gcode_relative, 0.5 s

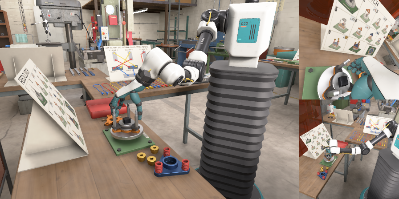R 594 -370 89, 0 0 -100, 23 -97 0, 75, tips 14 2 125, 21 92 126, 4 91 126, -12 92 122, -27 90 109. Base. Camera 1155 -40 373, -87 -37 -33, -40 92 1

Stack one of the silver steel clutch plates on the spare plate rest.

G91 G1 X0.7 Y-0.4 Z-13.8 A0.0 B0.0 C0.0 S74.9
